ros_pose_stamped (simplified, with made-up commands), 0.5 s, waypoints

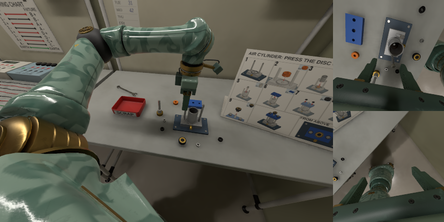R 464 -227 263, 0 0 -100, 0 -100 0, 110. L 484 225 120, -1 1 -100, -85 -53 0, 56. Base. Head 42 44. Camera 181 54 396, 54 48 -69, 67 -75 0
right_pose: {position: {x: 0.4639, y: -0.2275, z: 0.2633}, orientation: {x: 1.000, y: 0.000, z: -0.002, w: 0.001}}
right_gripper: {position: 0.1100}
left_pose: {position: {x: 0.4835, y: 0.2253, z: 0.1203}, orientation: {x: -0.874, y: 0.486, z: 0.006, w: 0.005}}
left_gripper: {position: 0.0562}
base: {forward: 0.0000, left: 0.0000, turn_left: 0.000}
head: {pan: 0.729, tilt: 0.765}

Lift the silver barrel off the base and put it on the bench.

right_pose: {position: {x: 0.4639, y: -0.2272, z: 0.2633}, orientation: {x: 1.000, y: 0.000, z: -0.002, w: 0.000}}
left_pose: {position: {x: 0.4950, y: 0.1883, z: 0.0791}, orientation: {x: -0.874, y: 0.486, z: 0.003, w: 0.003}}
base: {forward: -0.0002, left: 0.0000, turn_left: 0.000}
